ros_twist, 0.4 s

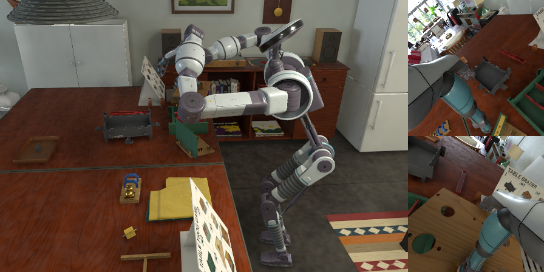R 704 -408 238, -1 4 -100, 100 2 -1, 119, tips 22 -25 145, 30 138 149, 6 136 152. L 682 32 479, 0 0 -100, -100 0 0, 119, tips 22 14 152, 30 -130 154, 6 -130 154. Base. Camera 221 1829 1069, 14 -87 -47, -99 -17 1

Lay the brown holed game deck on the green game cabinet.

right_twist: {linear: {x: -0.016, y: 0.264, z: -0.031}, angular: {x: 0.03, y: -0.01, z: 0.29}}
right_gripper: {position: 0.119}
right_thumb: {thumb_x: 0.000, thumb_y: 0.000, thumb_z: 0.000}
right_index: {index_x: 0.000, index_y: 0.000, index_z: 0.000}
right_middle: {middle_x: 0.000, middle_y: 0.000, middle_z: 0.000}
left_twist: {linear: {x: 0.000, y: 0.000, z: 0.000}, angular: {x: 0.00, y: 0.00, z: 0.00}}
left_gripper: {position: 0.119}
left_thumb: {thumb_x: 0.000, thumb_y: 0.000, thumb_z: 0.000}
left_index: {index_x: 0.000, index_y: 0.000, index_z: 0.000}
left_middle: {middle_x: 0.000, middle_y: 0.000, middle_z: 0.000}
cmd_vel: {linear: {x: 0.000, y: 0.000}, angular: {z: 0.000}}
